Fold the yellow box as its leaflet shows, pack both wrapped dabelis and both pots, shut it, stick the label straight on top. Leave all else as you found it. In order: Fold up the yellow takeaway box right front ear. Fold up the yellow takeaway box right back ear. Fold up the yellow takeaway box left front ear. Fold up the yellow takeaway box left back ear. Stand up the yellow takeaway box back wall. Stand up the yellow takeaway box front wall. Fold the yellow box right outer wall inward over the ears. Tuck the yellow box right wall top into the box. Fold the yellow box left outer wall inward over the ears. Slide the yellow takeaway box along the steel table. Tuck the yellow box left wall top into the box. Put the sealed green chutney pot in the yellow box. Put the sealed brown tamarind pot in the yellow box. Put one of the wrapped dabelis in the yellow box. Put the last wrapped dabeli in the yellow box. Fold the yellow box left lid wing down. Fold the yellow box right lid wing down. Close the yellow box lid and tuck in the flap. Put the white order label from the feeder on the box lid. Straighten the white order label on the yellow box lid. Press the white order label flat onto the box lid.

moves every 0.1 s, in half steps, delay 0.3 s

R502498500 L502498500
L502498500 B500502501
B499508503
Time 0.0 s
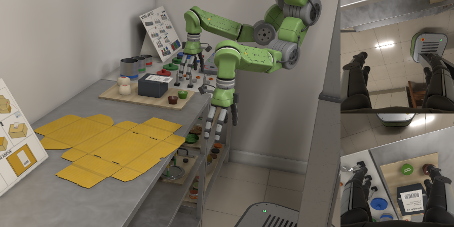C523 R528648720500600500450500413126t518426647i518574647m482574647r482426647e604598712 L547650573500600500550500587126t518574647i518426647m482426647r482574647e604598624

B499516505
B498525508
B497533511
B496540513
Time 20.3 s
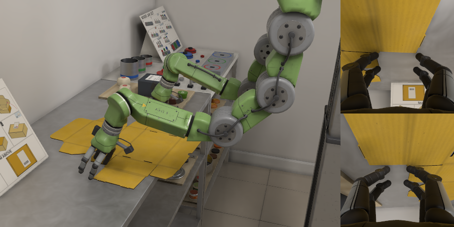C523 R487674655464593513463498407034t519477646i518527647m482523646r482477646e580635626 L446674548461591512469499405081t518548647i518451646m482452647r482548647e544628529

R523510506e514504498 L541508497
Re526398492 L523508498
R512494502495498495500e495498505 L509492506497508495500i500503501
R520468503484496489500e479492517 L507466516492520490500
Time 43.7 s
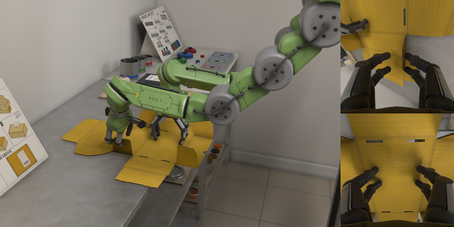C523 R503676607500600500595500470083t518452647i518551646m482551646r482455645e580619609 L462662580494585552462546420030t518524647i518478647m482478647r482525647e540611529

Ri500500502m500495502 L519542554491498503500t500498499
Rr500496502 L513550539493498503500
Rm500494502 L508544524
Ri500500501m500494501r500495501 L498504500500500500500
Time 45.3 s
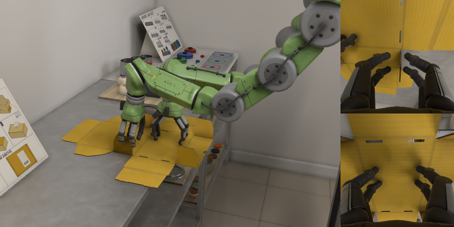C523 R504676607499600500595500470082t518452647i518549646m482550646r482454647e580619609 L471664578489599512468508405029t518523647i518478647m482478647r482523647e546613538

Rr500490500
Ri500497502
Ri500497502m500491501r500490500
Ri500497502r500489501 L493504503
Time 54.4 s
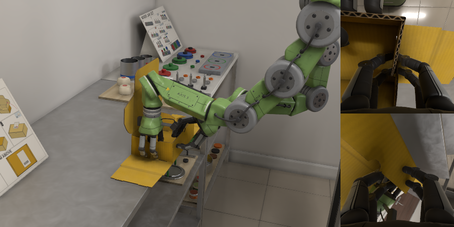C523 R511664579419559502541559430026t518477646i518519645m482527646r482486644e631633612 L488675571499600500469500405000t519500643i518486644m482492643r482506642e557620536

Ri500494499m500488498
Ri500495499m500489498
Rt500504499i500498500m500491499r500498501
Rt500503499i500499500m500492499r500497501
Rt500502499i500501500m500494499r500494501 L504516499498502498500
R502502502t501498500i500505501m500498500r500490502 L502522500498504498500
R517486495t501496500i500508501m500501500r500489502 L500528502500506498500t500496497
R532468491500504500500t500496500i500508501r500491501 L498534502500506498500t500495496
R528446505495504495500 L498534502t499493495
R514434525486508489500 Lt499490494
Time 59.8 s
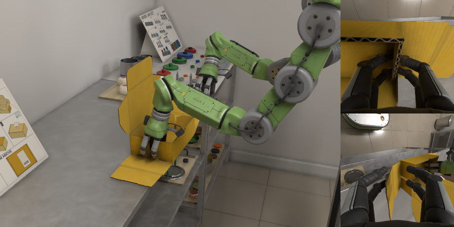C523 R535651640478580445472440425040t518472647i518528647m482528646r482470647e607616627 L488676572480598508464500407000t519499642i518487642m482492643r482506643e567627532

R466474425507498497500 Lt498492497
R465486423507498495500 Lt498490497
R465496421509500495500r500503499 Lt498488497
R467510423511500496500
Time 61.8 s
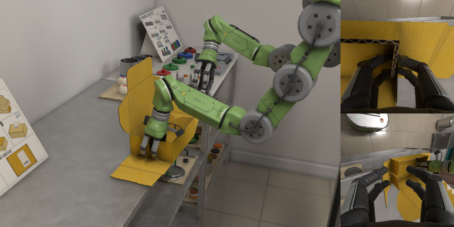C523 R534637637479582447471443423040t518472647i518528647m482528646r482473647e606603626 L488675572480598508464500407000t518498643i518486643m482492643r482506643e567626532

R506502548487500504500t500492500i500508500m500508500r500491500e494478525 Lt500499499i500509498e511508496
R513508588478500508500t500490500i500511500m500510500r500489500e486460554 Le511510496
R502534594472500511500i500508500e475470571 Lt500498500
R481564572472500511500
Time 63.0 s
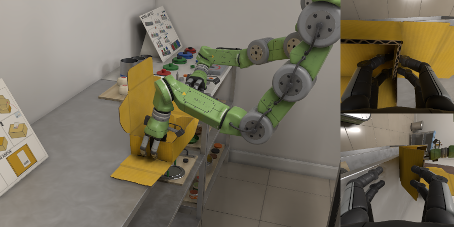C523 R524662657471554421481416449061t518461647i518539647m482538646r482461647e590602652 L488676572479598508464500407000t518500641i518487642m482492643r482506643e568627532

R478470451
R478464450504500499500
R478462451507500497500
R477468447507500497500
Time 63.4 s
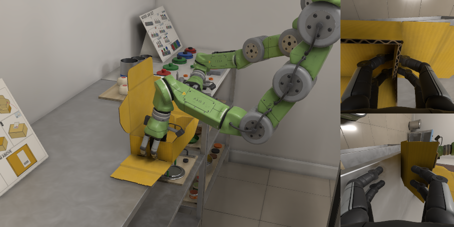C523 R521664655470553421481415450061t518461647i518539647m482538646r482461647e588602652 L488676572479598508464500407000t518500641i518487642m482492643r482506643e568626532

R475476445507500497500
R476482443507500495500i500501500
R474488441509500495500
R474494441511500496500
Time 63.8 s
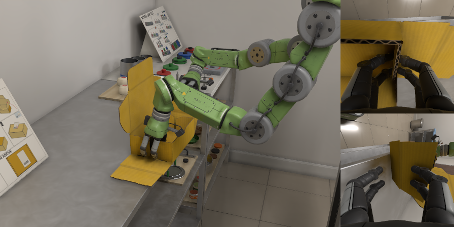C523 R517656644470557423480418447061t518461647i518538647m482538646r482461647e591603643 L488676572479598508464500407000t518500641i518487642m482492643r482506643e568627532

R474504441515500495500
R474516441520500491500i500502500
R476530449524500490500 L500524498497498493500
R481544460528500489500 L496512499493498483500
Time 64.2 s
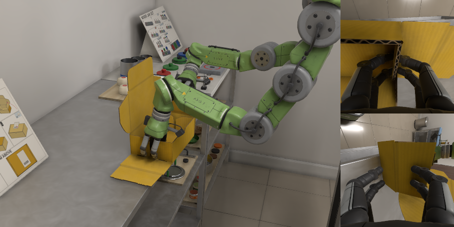C523 R512654632472563428478422441061t518461647i518538646m482538646r482461647e592604634 L488676572479598508464500407000t518500641i518487642m482492643r482506643e568627532

R488540474524500490500 L496508499493498483500
R494522487513500494500 Li500507499
Ri500499500m500500501 L500506498
Ri500499500m500500501
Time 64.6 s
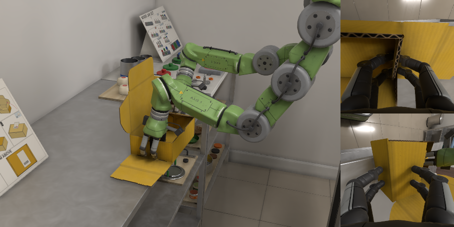C523 R508659623477576439473435429062t518461647i518539646m482538646r482461647e591606627 L488676572485599506464500407000t518501642i518487642m482493643r482506643e564625533

hold
R502506498504500499500t500507499i500490499m500490499r500510499 L503506496498500498500t500496499i500506497
R502516498515498495500 L505504497497498491500
R503524496526496488500 L507504495496496487500
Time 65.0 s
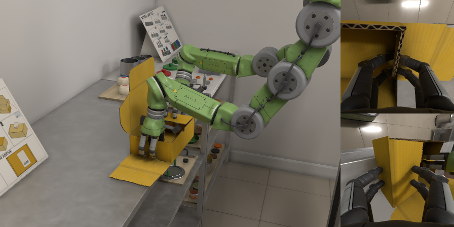C523 R507662621478580444471440425063t518461647i518540646m482540647r482461647e591606626 L487676572489599504465500406000t518502643i518487643m482493643r482506643e562624534

R503526494533496487500 L509502495497496491500
R505526495533496487500i500496500r500503500 L511502494498496498500
R505524495533496487500 L513502494498496500500
R505520497533496487500t500504500i500494500m500494500r500506500 L513502494498496498500
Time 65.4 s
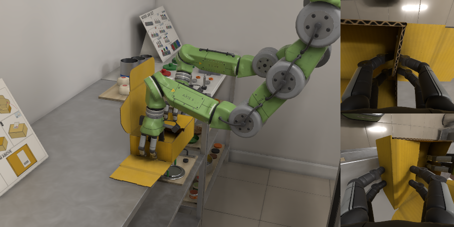C523 R507664622482586452470449420052t518466646i518534646m482534646r482467646e591606624 L488676572493600503466500406000t518502644i518486643m482493643r482506643e560623535

R504518499532496489500t500506499i500493499m500493499r500507499 L511502496500496498500
R504516501530496489500t500506499i500493499m500493499r500507499 L509502495500496500500
R502514498530498489500t500506500i500493499m500492499r500508499 L507504497
R502512498528498491500t500506500i500492499m500492499r500509499
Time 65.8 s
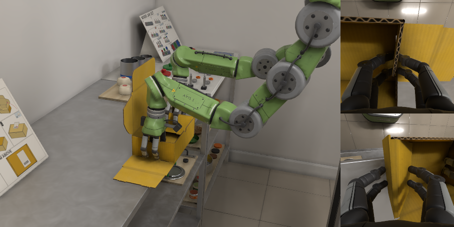C523 R508669621491596473469471409046t518469646i518530646m482530646r482470646e589606620 L490676571494600501468500405000t518502644i518486643m482493643r482506643e561623535

R502510498526500492500t500507499i500491498m500491498r500510498
R502508500521500494500t500508498i500490498m500491498r500512497
Rt500509498i500491498m500491498r500513497
Rt500508498i500491498m500491498r500513497
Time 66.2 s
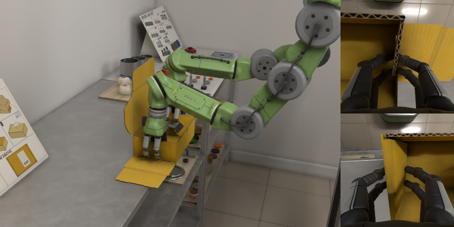C523 R508672622498600494470493405030t518476645i518522645m482522645r482476645e586606616 L491675571494600502470500405000t518501644i518487643m482493643r482506643e562624534

R500502498500500500500t500508498i500490498m500490498r500513497
Rt500509498i500489497m500488497r500514496
Rt500507498i500491497m500491497r500512496 L502504498
Rt500506498i500495498m500494498r500510497
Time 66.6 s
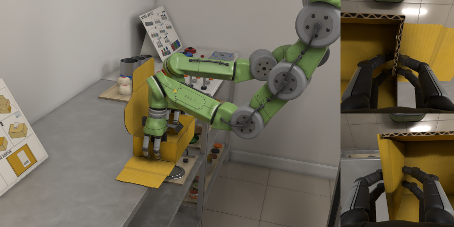C523 R509673623501600504470504405021t518481645i518518644m482517644r482481645e585606614 L491675571494600502470500405000t518501644i518487643m482493643r482506643e562624534

R502502498494500501500t500512496i500487495m500486495r500518493 Lt500497499
R504500503485500503500t500513495i500485494m500485494r500520492 Li500506498
R505500507481500507500i500484494m500484494r500520492
R505498507476500508500t500512495i500484493m500484493r500519492 Lt500497499
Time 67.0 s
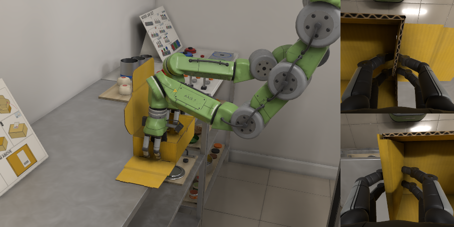C523 R508673623501600504470504405019t518481645i518516644m482516644r482481645e585606614 L491675571494600502470500405000t518501644i518487643m482493643r482506643e562624534

R503496507476500508500i500486493m500485493
R503494507479500506500t500512496i500483493m500483493r500519493
R505496509483500507500t500512495i500481492m500481491r500520492
R505496509485500505500t500512495i500479490m500479489
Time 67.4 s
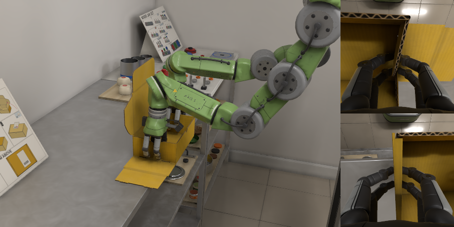C523 R509673624498600492470492405005t518489643i518510642m482510643r482489642e587606617 L491676571494600501470500405000t518502645i518487643m482493643r482506643e562624534

R503498507t500512494i500477487m500476487r500520490
Rt500513494i500475486m500475486r500521489
R502502498511500496500i500474485m500474485r500522489
R501502496526500492500t500514493i500473484m500473484r500523488
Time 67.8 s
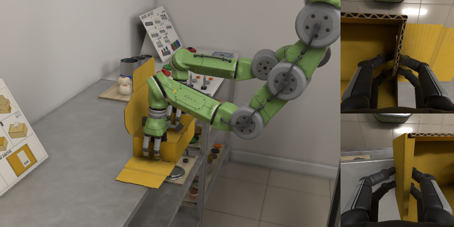C523 R509673625493598479470478407004t518491643i518511644m482511644r482491643e589607620 L491675571494600502470500405000t518502645i518487643m482493643r482506643e562624534

R501504494534500490500t500515492m500472483r500524487
R499504494534500490500t500516491i500472483m500472483r500525486
R501504494524500492500t500517491m500472483r500527485
Rt500518490i500472483m500471482r500528483
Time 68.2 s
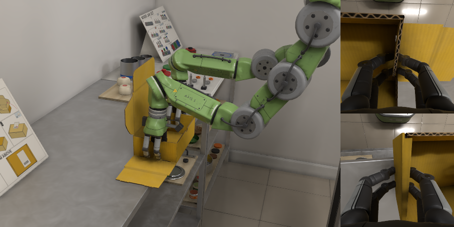C523 R509673625496599487470486406003t518491643i518510644m482510644r482491643e588606618 L491675571494600501470500405000t518502645i518487643m482493643r482506643e562624534

Rt500519489r500529482
hold
Rt500518491i500475486m500474485r500527485
R500504500t500508496i500488494m500487494r500513494
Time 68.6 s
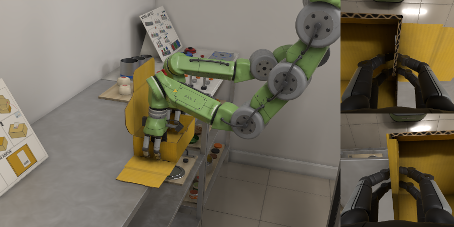C523 R509673625501600504469504405003t518490643i518509643m482509643r482490643e585606615 L491676571494600502470500405000t518502645i518487643m482493643r482506643e562624534

R498506500t500499500i500499500m500499500r500500501
R498508500500500500500t500499500i500501500m500501500r500499500
Rt500499500i500502500m500501500r500499500
R500506500t500499500i500502500m500502500r500499499
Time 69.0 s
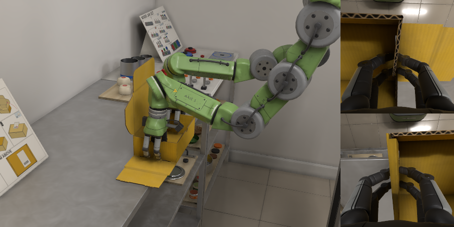C523 R509673625501600504469504405004t518489644i518509643m482509643r482489644e585606615 L491675571494600502470500405000t518502645i518487643m482493643r482506643e562624534

R500500500t500497500i500503500m500503500r500497500
R500472500494500501500t500497500i500504500m500504500r500497500
R500436502487498504500i500503500
R500410502476498508500t500497501i500505502m500505502r500496501
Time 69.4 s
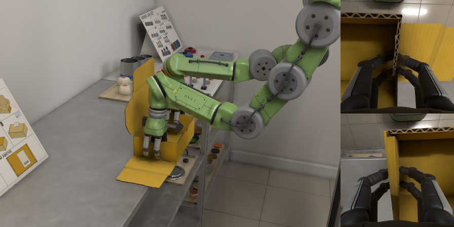C523 R509674625501600504469504405009t518486644i518512643m482512643r482487644e585606615 L491675571494600501470500405000t518502645i518487643m482493643r482506643e562624534

R502404500468500511500t500495502i500506503m500506503r500495502
R499426494457500513500t500495502i500506502m500506502r500495502
R496462487451500514500i500504501m500504501r500496501
R496488487461500512500t500498501i500503501
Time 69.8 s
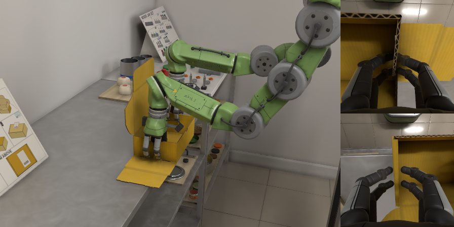C523 R508661625497600492470492405018t518483645i518517644m482517645r482483645e586603616 L491675571494600502470500405000t518502645i518487643m482493643r482506643e562624534

hold
hold
R502500498498500500500
hold
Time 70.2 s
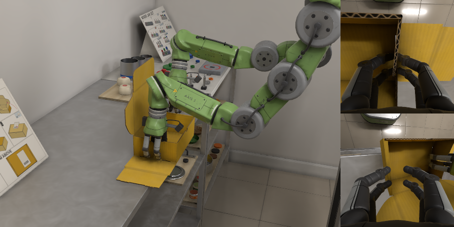C523 R507653622489593465472463411027t518478647i518522646m482521646r482478646e588599622 L491675571494600501470500405000t518502645i518487643m482493643r482506643e562624534

Rt500501500
Rt500505500i500495500m500496501r500504501
R500502498t500505500
R500504498t500505500i500495500m500495500r500504500
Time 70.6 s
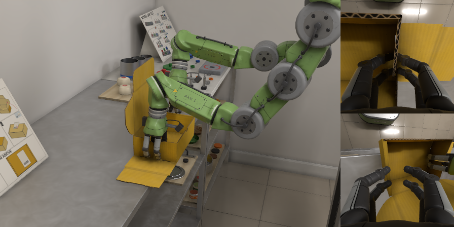C523 R507653622489593464472462412028t518478647i518522647m482522646r482478646e588600622 L491675571494600502470500405000t518502645i518487643m482493643r482506643e562624534

Rt500505500i500495500m500494500r500506500
R502502498t500505500i500495500m500494500r500506500
R502504498t500505500i500495500m500495500r500505500
R502508498t500505500i500495500m500494500r500506500
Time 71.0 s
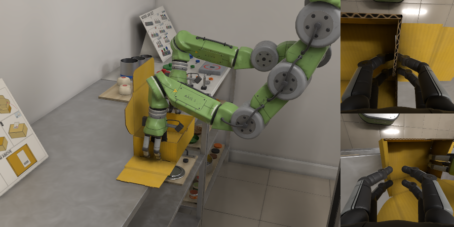C523 R507654622489593464472462412017t518484647i518517647m482517647r482482647e588600622 L491675571494600501470500405000t518502645i518487643m482493643r482506643e562624534

R500510500t500505500i500495500m500494500r500506500
R500516500t500505500i500495500m500494500r500505500
R502524500t500505500i500495500m500495500r500505500
R502530498t500501500i500497500m500498499r500500501
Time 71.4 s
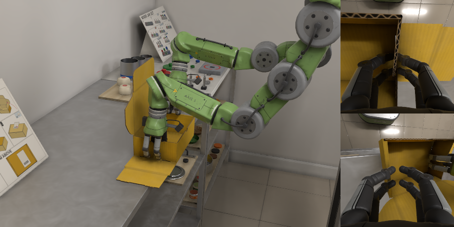C523 R507655622489593464472462412005t518490647i518511647m482510647r482490647e588600622 L491675571494600502470500405000t518502645i518487643m482493643r482506643e562624534

R504538499t500511495i500482492m500479490r500513494
R504544499t500519488i500467480m500464478r500525484
R504550499t500524483i500459470m500455468r500531476
R507550497t500522485r500528478
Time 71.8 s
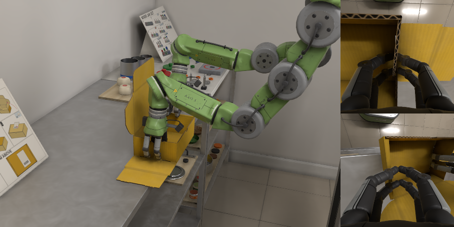C523 R507658622488593465472463411000t518497646i518509648m482511648r482500644e588601622 L491675571494600502470500405000t518502645i518487643m482493643r482506643e562624534

Rm500454467r500527479e500520498
R507536495
R507518495r500526480
R507510495
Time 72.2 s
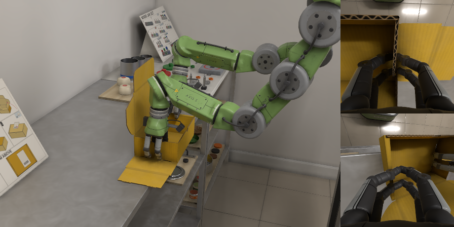C523 R507659623486593466473463411000t518502643i518510647m482512649r482505641e588602622 L492675570494600502470500405000t518502645i518487643m482492643r482506643e562623534

R507510495r500527479
hold
hold
R505506497 Lm500512494r500487494
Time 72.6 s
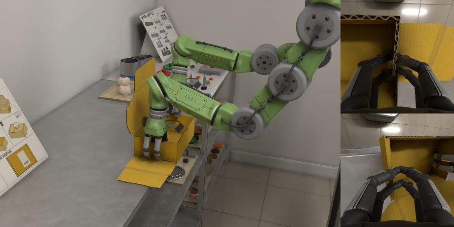C523 R507659622487593465472463411000t518501644i518509647m482511649r482504642e588603622 L491676571494600501470500405000t518502645i518487643m482493643r482506643e562624534

R505482497498498498500t500517489i500464476m500460473r500522484 L498502500t500498499i500503499m500506497r500494497
R504458499501498496500t500500497i500484489m500480487r500503496 L496502501t500501500i500499500m500501500r500500501
R503458505515498495500t500482502i500506498m500505497r500482503 Lm500499500r500501500
R503478507528500491500t500479503i500515500m500513499r500476505 Lt500502500i500498500m500499500r500501500
R501494494537500488500m500514500 Lt500503500i500498500m500498500r500502499
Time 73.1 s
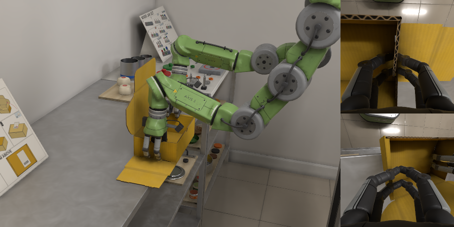C523 R507658622489593465472463411000t518500644i518509647m482510649r482503642e588602622 L491676571494600501470500405000t518502645i518487643m482492643r482506643e562624534

R494496475537500488500m500510501r500488502 L500494498t500504500i500497500m500497500r500503500
R482506440532500489500 L500454498t500518502i500489502m500488502r500513502
R474520416528500491500 L500408498t501524502i500482503m500482503r500518503
R482558430517500495500 L502386490504498501500r500516502
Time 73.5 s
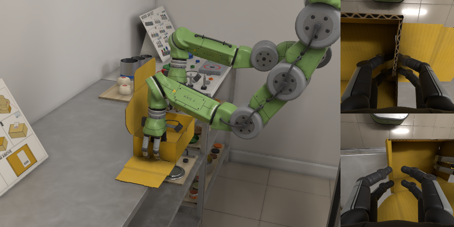C523 R508652623494598480471480406023t518480647i518519646m482519647r482482646e587599619 L490676571495600501470500405003t518503644i518485643m482490643r482509643e562624535

R491590460 L504394474506498499500t500508500m500492501r500508501
R499602482 L509432439513500494500i500498500r500503501
R498588489 L511472404518502489500i500502500r500501501
R501564494 L514496383523502486500i500503500
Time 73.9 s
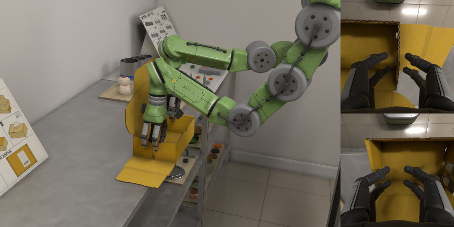C523 R503658610500600500471500404029t518477647i518523647m482523647r482477647e581598610 L490661570494600502471500404041t519526646i518469646m482475646r482524646e560622535

R501538496 L514502376525500486500i500504500
R504520499 L516504377525500486500i500504500
L513508382523502486500
Rr500501500 L510516394525502486500
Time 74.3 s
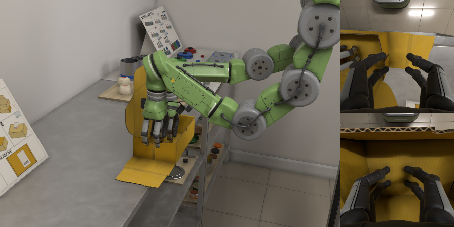C523 R503675607501600500471500404029t518477647i518523646m482522646r482477647e579604609 L493652554500599515470514405043t518528646i518468646m482473646r482528647e561621526

Rt501500500i500502501m500502501 L507526412529500487500
L504546444533500487500
R506520501m500503501 L501562474535500488500
Rt500501500 L499576494537500488500
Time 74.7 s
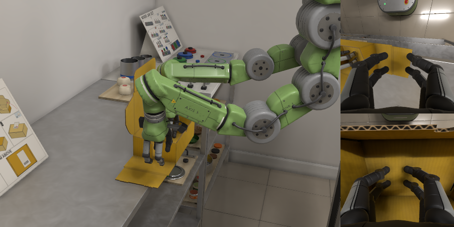C523 R502676607500600501471501404029t518477647i518522646m482522646r482476646e579604609 L496654530509594533472534410040t518528646i518472646m482473646r482528647e564617514

Ri500503501 L500582502534500490500
Rm500504501 L505576517521500494500
Rr500502500 L512560535509498497500
Ri500503502r500502501 L517532554
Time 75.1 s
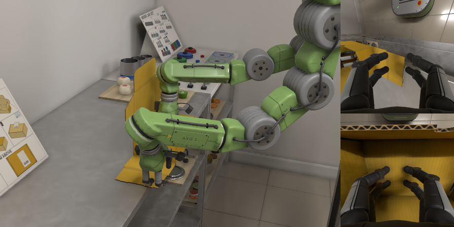C523 R502676607499600501471500404029t519477646i518522646m482521646r482476646e579604609 L497666523517581556476558422040t518528646i518472646m482473646r482528647e560619507

Ri500504502m500505502 L518508558
L513498541
Rr500502501 L505498517500500500500
hold
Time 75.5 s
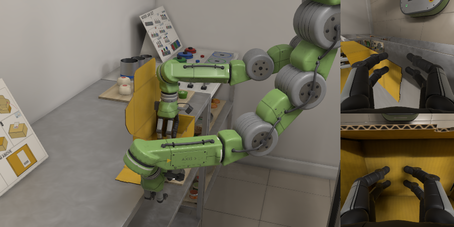C523 R502676607500600501471501404029t519477646i518522646m482522646r482476646e579604609 L499678529520574564479567429040t518528646i518472646m482473646r482528647e561623507

Ri500504502
Rm500505501
hold
L500498500
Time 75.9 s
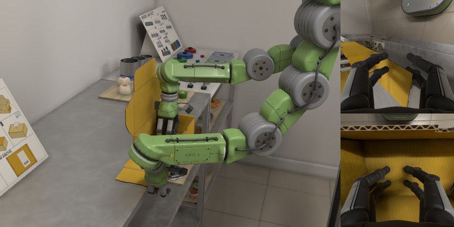C523 R502675607499600500471500404029t519477646i518522646m482522646r482477647e579604609 L500677534519575564478567429040t518528646i518472646m482473646r482528647e563624509

L502496498
Ri500505502
hold
hold
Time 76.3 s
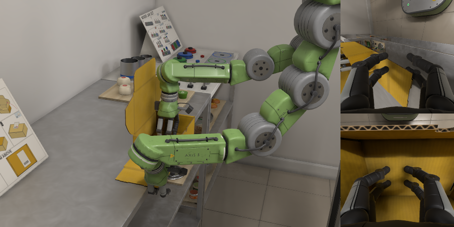C523 R502675607499600501471500404029t519477647i518522646m482523646r482477647e579604609 L500677534519574564478567429040t518528646i518472646m482473646r482528647e563624509

L497466504498502502500
Rm500505501r500502500 L495432505494504501500
Ri500505503m500505502 L495414515493502503500
Ri500506503 L501418527494502501500
